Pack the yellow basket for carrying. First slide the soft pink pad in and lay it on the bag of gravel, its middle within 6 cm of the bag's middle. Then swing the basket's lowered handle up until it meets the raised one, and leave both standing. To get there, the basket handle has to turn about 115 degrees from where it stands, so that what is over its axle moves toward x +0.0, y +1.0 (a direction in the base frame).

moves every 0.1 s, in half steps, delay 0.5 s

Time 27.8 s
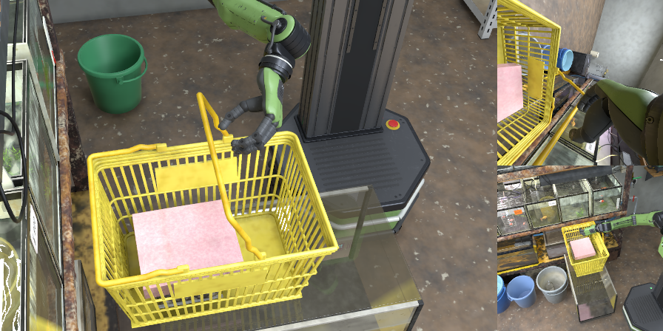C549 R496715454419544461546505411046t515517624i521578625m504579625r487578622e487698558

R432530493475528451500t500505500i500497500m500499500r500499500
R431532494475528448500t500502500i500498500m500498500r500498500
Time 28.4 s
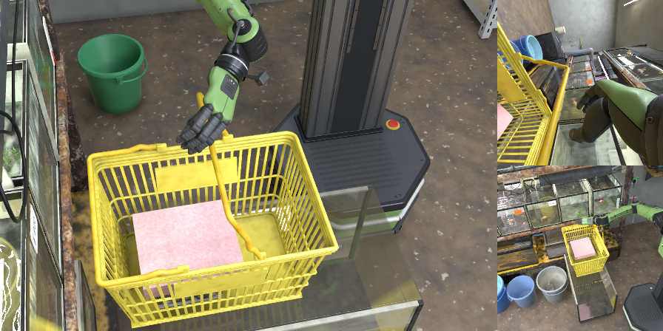C549 R476719451435568467512466407042t515518624i521575626m504576625r487576622e479682560

R436534506472528448500m500499500r500499500
R436534506471528450500t500501500
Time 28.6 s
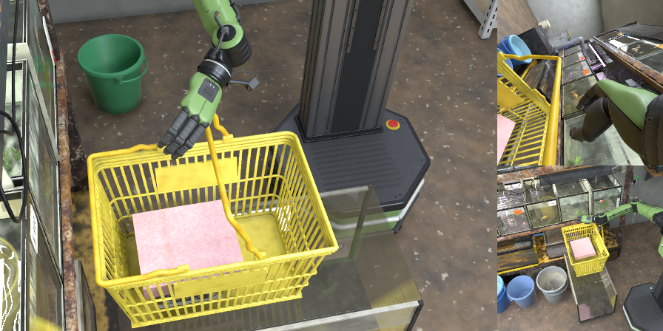C549 R469722451445577466495457410038t515521624i521574626m504575625r487575622e478680560

R439536506472528451500
R441538507471530453500
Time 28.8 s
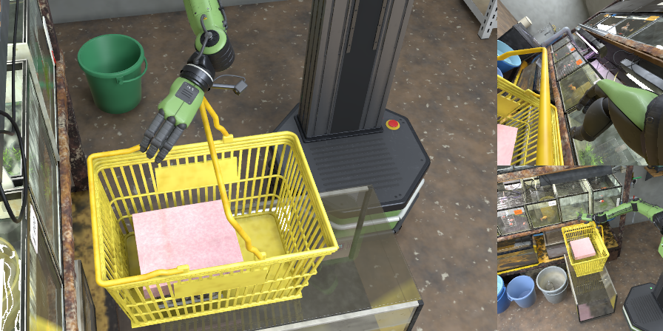C549 R462726451456582464478451416037t515521624i521572626m504574625r487574622e478680560

R444540510471530453500
R446540510471530455500
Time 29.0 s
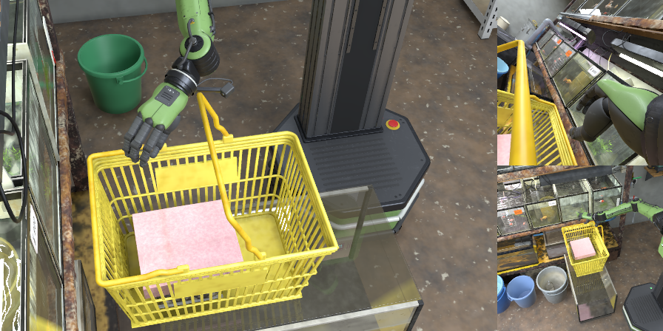C549 R455730451468586459459449424037t515521624i521573626m504573625r488574622e478681561

R451538511474528458500
R456536511477526464500
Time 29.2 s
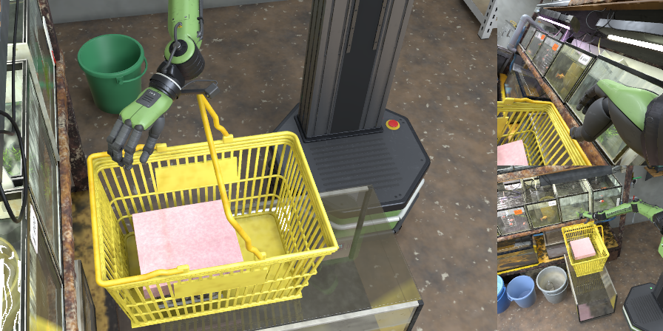C549 R449734452480586453443451434037t515521624i521573626m504573625r488573622e479684561

R463528509480524469500
R470524508481520474500
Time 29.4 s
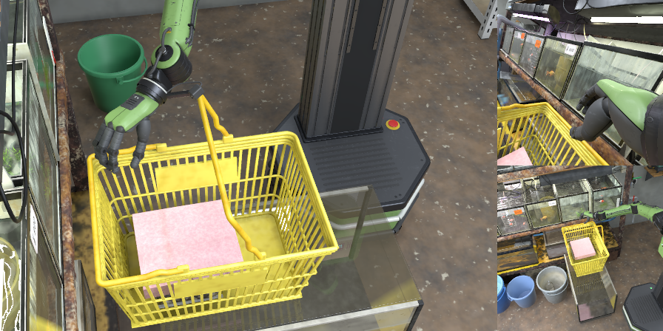C549 R443738453490583446428456446036t515521624i521573626m504572625r488573622e481688561

R476518508484516479500
R482514505490512485500
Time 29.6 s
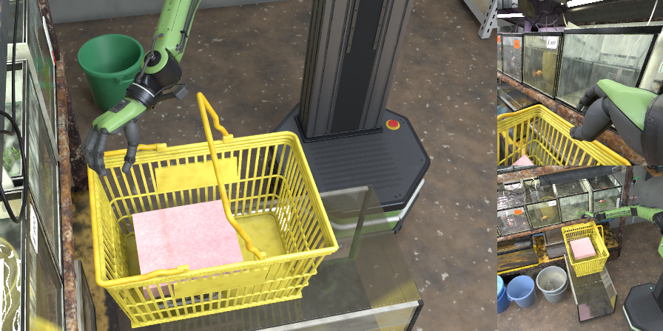C549 R438742453497578438416464459036t515521624i521573626m504572625r488573622e483692559

R490508502494506492500
hold
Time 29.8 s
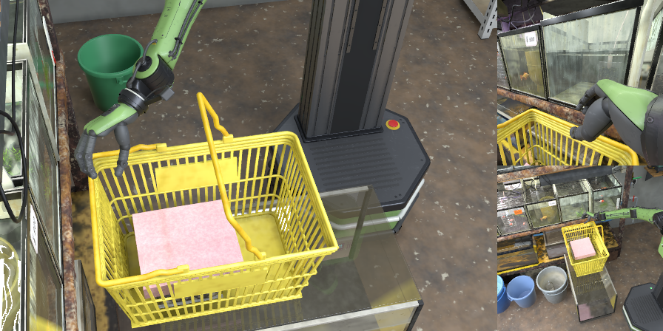C549 R434746455500573432409472469036t515521624i521573626m504572625r488573622e486695558

hold
R494514500501502501500
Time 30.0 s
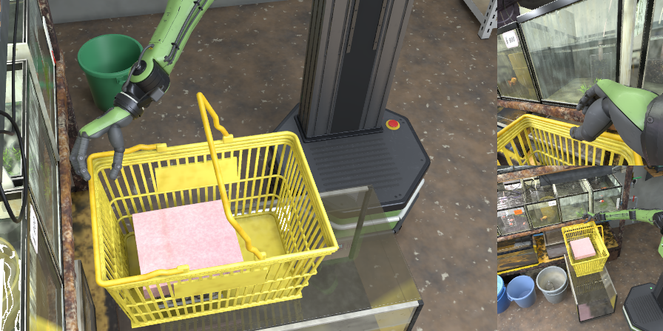C549 R431748455502568427405479477036t515521624i521573626m504572625r488573622e487697556

R492530500501504501500
R491540497503504500500
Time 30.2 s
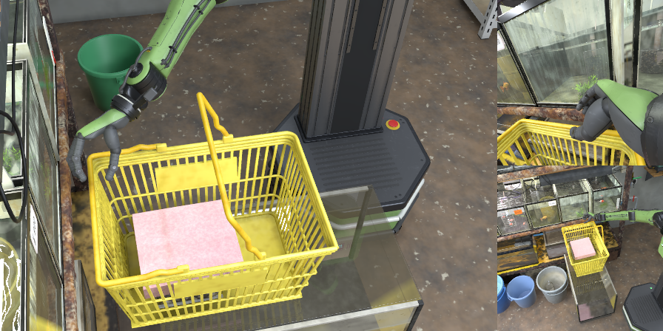C549 R430750456503565424403483482036t515521624i521573626m504572625r488573622e488698555

R491536497503506500500
R493530499
